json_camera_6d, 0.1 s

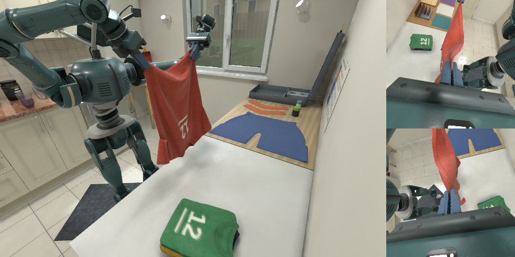R -169 -223 609, 37 43 82, 83 25 -50, 3. L -12 -339 806, -41 89 -22, -82 -25 51, 3. Base. Camera 1460, -3 -87 -49
{"right": {"position": [-0.169, -0.223, 0.609], "rotation": [0.420, -0.870, 0.260, 0.828, 0.249, -0.503], "gripper": 0.003}, "left": {"position": [-0.012, -0.339, 0.806], "rotation": [-0.398, -0.389, -0.831, -0.821, -0.254, 0.511], "gripper": 0.003}, "base": [0.000, 0.000, 0.000]}

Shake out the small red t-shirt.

{"right": {"position": [-0.178, -0.223, 0.613], "rotation": [0.420, -0.870, 0.260, 0.828, 0.249, -0.503], "gripper": 0.006}, "left": {"position": [-0.021, -0.339, 0.810], "rotation": [-0.398, -0.389, -0.831, -0.820, -0.254, 0.512], "gripper": 0.001}, "base": [0.000, 0.000, 0.000]}
